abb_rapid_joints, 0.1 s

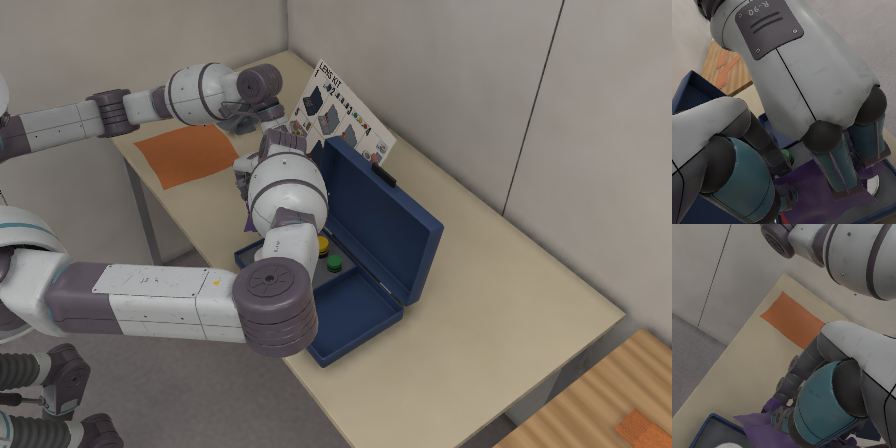R joints -46 126 72 113 117 -49 -37, 636 -114 204, 2 0 -100, 9 100 0, 0, tips 22 51 152, 30 68 154, 6 66 153. L joints 96 18 -56 89 86 -82 -29, 719 -116 203, -3 0 -100, 3 100 0, 0, tips 23 -49 152, 29 -69 154, 6 -66 153. Torso joints 418. Base. Camera 62 -1072 1263, 46 53 -72, 77 -64 2
T_ROB_R: MoveAbsJ [-45.8,125.9,71.7,113.2,116.7,-49.0,-37.5], vmax, fine, tool0;
T_ROB_R: g_MoveTo 0.0;
T_ROB_R: Set_thumb [22.0,50.9,151.6];
T_ROB_R: Set_index [30.2,68.2,154.2];
T_ROB_R: Set_middle [5.5,65.5,153.4];
T_ROB_L: MoveAbsJ [96.1,18.4,-56.3,89.1,86.4,-82.4,-28.7], vmax, fine, tool0;
T_ROB_L: g_MoveTo 0.0;
T_ROB_L: Set_thumb [22.6,-49.0,151.6];
T_ROB_L: Set_index [29.1,-68.7,154.2];
T_ROB_L: Set_middle [5.8,-66.5,153.0];
Set_torso [417.8];
Set_base [0.0,0.0,0.0];

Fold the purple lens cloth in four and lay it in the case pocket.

T_ROB_R: MoveAbsJ [-45.8,125.8,71.7,113.2,116.7,-49.0,-37.5], vmax, fine, tool0;
T_ROB_R: Set_thumb [24.1,66.8,145.5];
T_ROB_R: Set_index [29.4,55.9,149.0];
T_ROB_R: Set_middle [6.0,60.9,151.2];
T_ROB_L: MoveAbsJ [96.2,18.3,-56.3,89.0,86.4,-82.4,-28.7], vmax, fine, tool0;
T_ROB_L: Set_thumb [23.6,-65.0,145.5];
T_ROB_L: Set_index [28.9,-55.6,149.1];
T_ROB_L: Set_middle [6.1,-62.3,151.1];
Set_base [0.0,-30.5,0.0];
